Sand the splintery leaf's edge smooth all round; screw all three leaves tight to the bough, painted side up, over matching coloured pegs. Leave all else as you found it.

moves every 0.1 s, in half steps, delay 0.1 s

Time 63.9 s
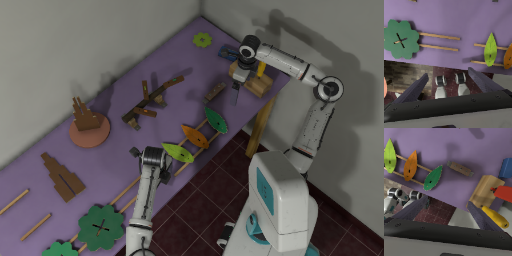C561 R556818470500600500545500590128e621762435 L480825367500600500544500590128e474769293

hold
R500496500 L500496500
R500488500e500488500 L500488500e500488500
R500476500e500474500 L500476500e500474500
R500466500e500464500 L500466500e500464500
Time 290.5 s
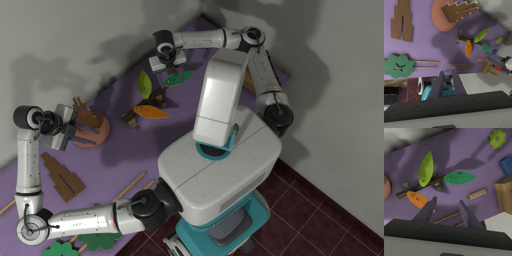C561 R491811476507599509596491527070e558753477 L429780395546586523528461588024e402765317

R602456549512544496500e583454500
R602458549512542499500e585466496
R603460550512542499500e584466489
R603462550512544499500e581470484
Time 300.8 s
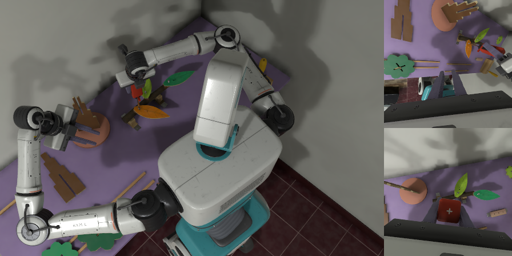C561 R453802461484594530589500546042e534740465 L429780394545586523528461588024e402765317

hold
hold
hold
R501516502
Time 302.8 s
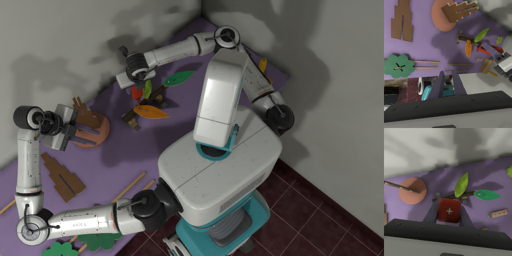C561 R453804461484594530588500547042e534741466 L429780394545586523528461588024e402765317

hold
hold
hold
R501514502
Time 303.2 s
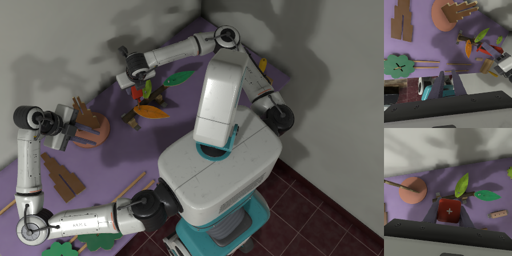C561 R453804461484594530588500548042e534741466 L429780394545586523528461588024e402765317

hold
hold
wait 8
R501502502
R501486502
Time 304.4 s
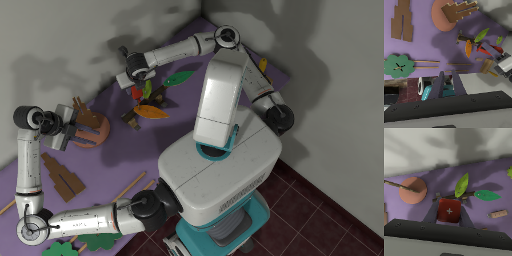C561 R453804461484594530588500548042e534741466 L429780394545586523528461588024e402765317

R501464502
R500442500
R502438499
R503436498
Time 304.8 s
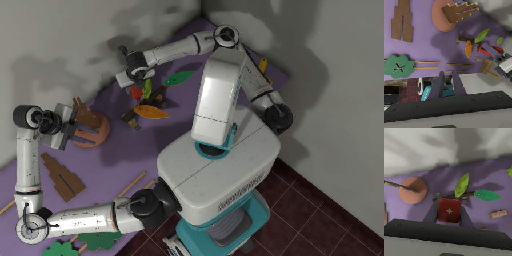C561 R452804461485594529588500547042e534740466 L428781395546586523528462588024e402765317

hold
R497506502
hold
hold
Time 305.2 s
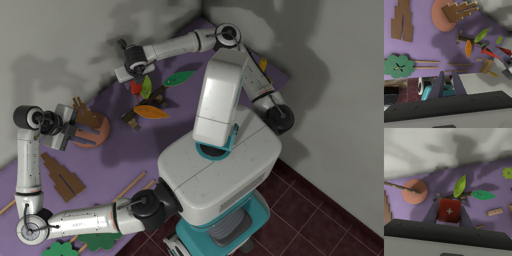C561 R453796461485594530589500546042e534737465 L428781395545586523528461588024e402765317

hold
R500498497
hold
R502498499
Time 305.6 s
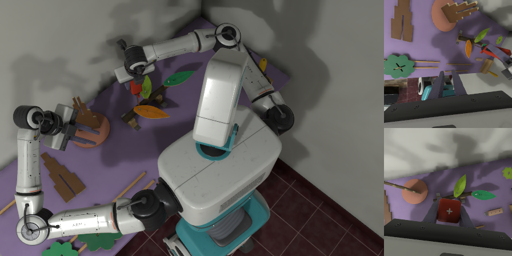C561 R453796461485594530589500546042e534737465 L429781395545586523528461588024e402765317

hold
hold
R504482519
R510470543
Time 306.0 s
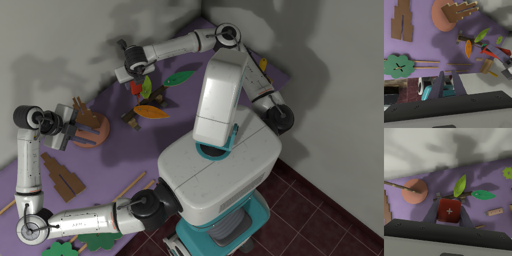C561 R453796461485594530589499546042e534737465 L429781395545586523528461588024e402765317

R514488569
R516514585501500502500
R515522576
R512518556
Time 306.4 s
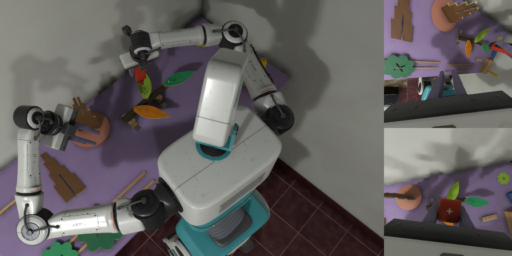C561 R456795477484594530589500546042e540738468 L429781395545586523528461588024e402765317

R506510528
hold
hold
hold
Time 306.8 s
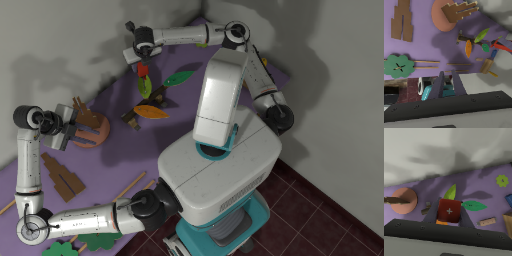C561 R457798482484594531589500546042e542740470 L429781395545586523528461588024e402765317

hold
R500498500
R498496501
hold
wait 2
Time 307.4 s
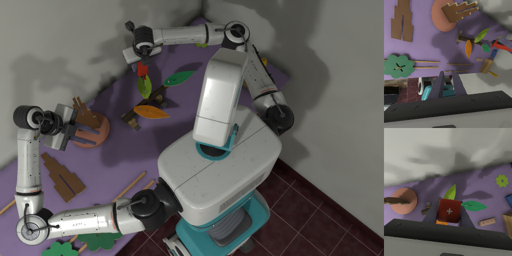C561 R457797482484594531589500546042e542740470 L429781395545586523528461588024e402765317

R504508495
R507518492
R505518496
R502510499
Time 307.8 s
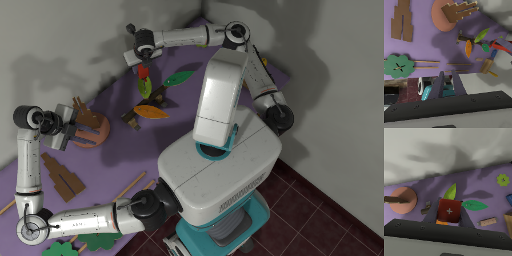C561 R458800481484594531589500546042e543741470 L429781395545586523528461588024e402765317

R500508500
R500506500
R502506499
hold
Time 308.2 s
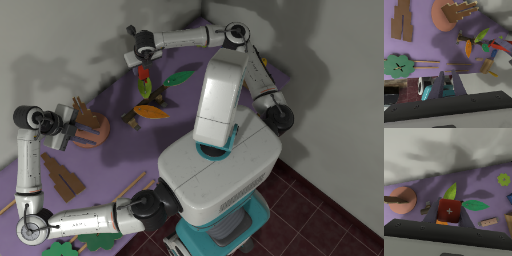C561 R458801481484594531589500546042e543742471 L429780394545586523528461588024e402765317

R500506500499498498500
hold
hold
hold
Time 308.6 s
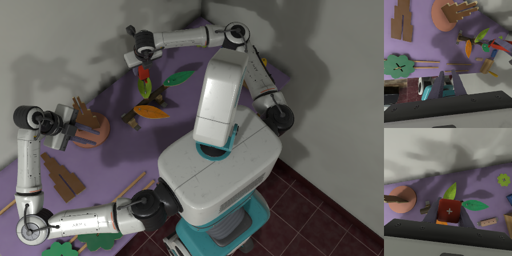C561 R458801481484594530588499547042e543742471 L429781394545586523528461588024e402765317

hold
R498510501
R501516502
R501518502
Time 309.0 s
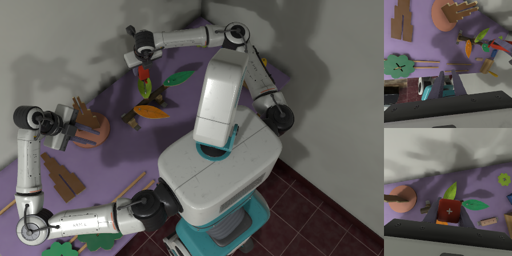C561 R458802481484594530588500547042e543742471 L429780394545586523528461588024e402765317

hold
R501518504
hold
R504518502
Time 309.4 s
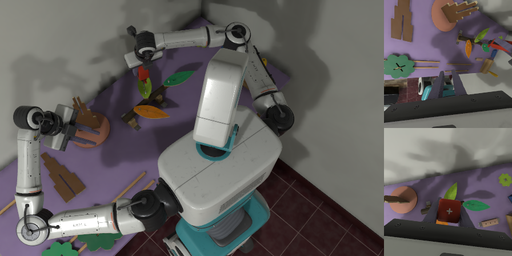C561 R458802481483594531588501547042e543742471 L429780394545586523528461588024e402765317

hold
R498518501
R501518504
R504518505
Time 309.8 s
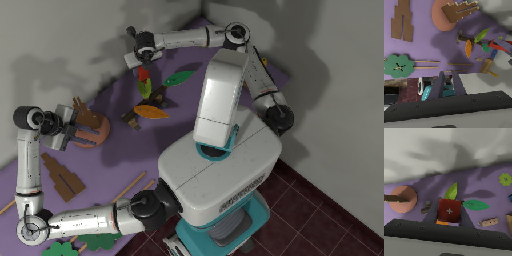C561 R457802481483594530588501547042e543742471 L429780394545586523528461588024e402765317

hold
R500518500
hold
hold
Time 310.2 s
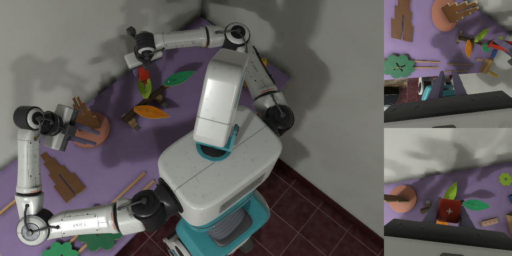C561 R458803481484594530588501547042e543742471 L429780394545586523528461588024e402765317

hold
R503518500
hold
hold
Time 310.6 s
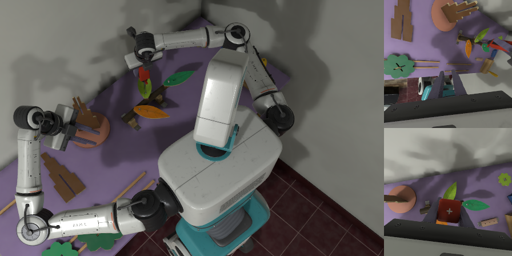C561 R458803481484594530588500547042e543742471 L429780394545586523528461588024e402765317

hold
R504516505
hold
R502516499
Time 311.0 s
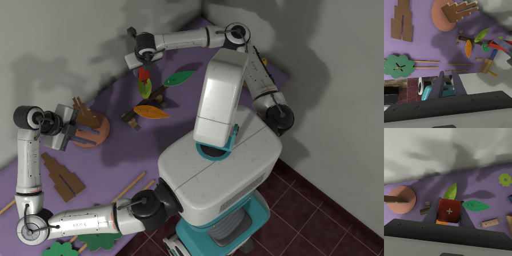C561 R458803481483594531588500547042e543743471 L429780394545586523528461588024e402765317

hold
R503518500
hold
R503520498
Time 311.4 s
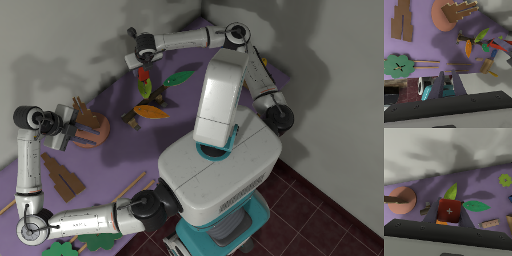C561 R458803482483593531588500547042e543743471 L429780394545586523528461588024e402765317

hold
hold
R502520499
hold
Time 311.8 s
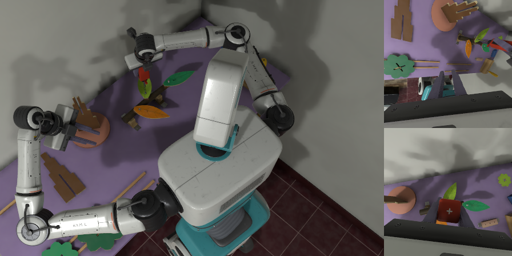C561 R458803481484593532588500547042e543743471 L429780394545586523528461588024e402765317

hold
hold
hold
hold
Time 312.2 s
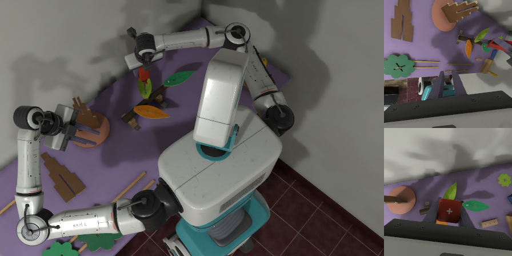C561 R458803481484593531588500547042e543743471 L429780394545586523528461588024e402765317

hold
hold
hold
hold
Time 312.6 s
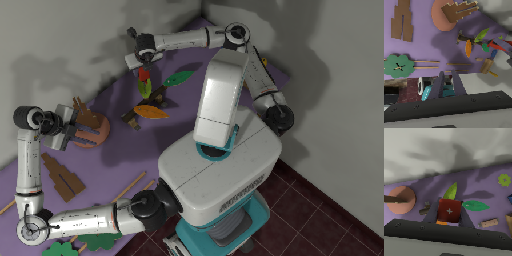C561 R458803481484593531588500547042e543743471 L429780394545586523528461588024e402765317

hold
hold
hold
hold
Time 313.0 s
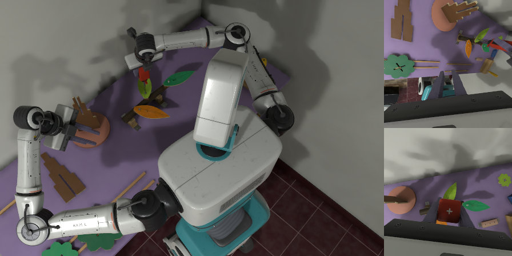C561 R458803481484593531588500547042e543743471 L429780394545586523528461588024e402765317

hold
R502504499
R502488499
R500468500
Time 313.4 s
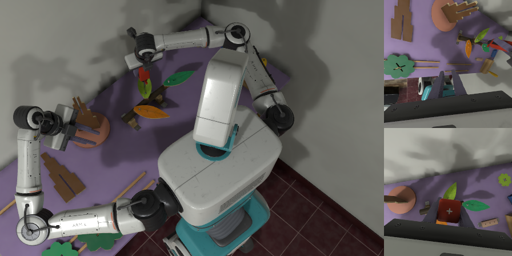C561 R458803481484594531588500547042e543742471 L429781395545586523528461588024e402765317

R499452498
R500466497
hold
hold
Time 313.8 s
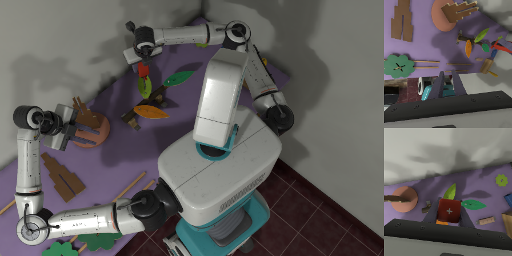C561 R458796481484594530588500547042e543739470 L429780395545586523528461588024e402765317

R500498500
R500500500
R499512498
R496524498
R497526500
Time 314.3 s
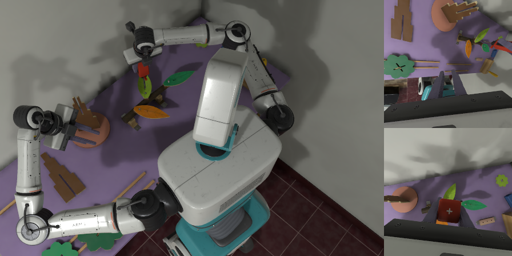C561 R458798481484594530588500547042e543740470 L429780395545586523528461588024e402765317

R499520498
R502514499
R502508499
R500506500
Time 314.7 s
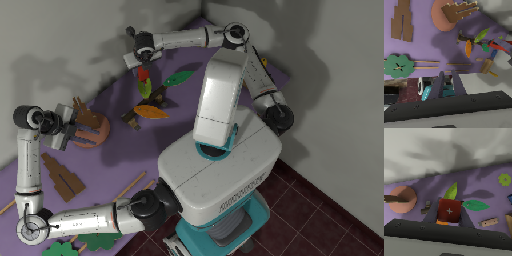C561 R457803481484594530588500547042e542742471 L429780395545586523528461588024e402765317

R500506500
hold
hold
hold
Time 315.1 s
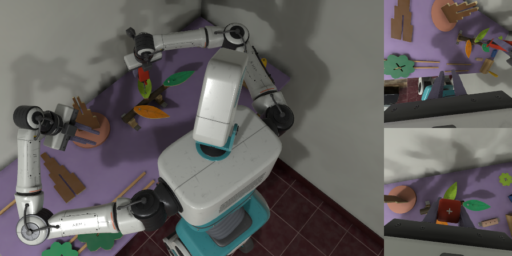C561 R458804481484594530588500547042e542743471 L429780395545586523528461588024e402765317

hold
R500504500
R500506500
hold
R500508500
R500510500
hold
R498512501
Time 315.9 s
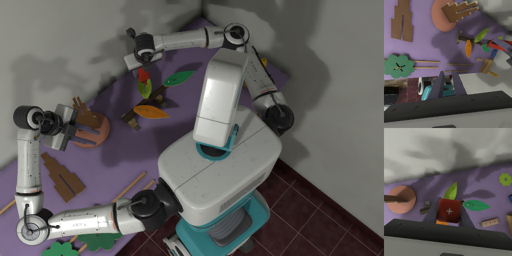C561 R458804481484594531588500547042e542743471 L429780394545586523528461588024e402765317

hold
R500512500
R500514500
hold
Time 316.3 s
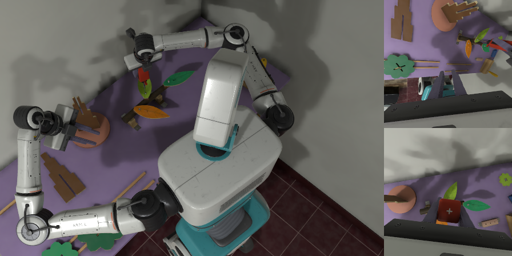C561 R457804481484594530588499547042e542743471 L429780394545586523528461588024e402765317

hold
hold
R500514503498504501500
hold
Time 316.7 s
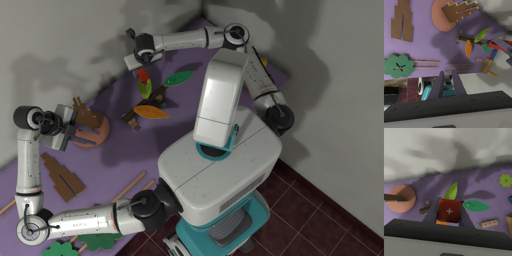C561 R457804481484594530587499549042e542743471 L429780394545586523528461588024e402765317

hold
hold
hold
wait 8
R500500500
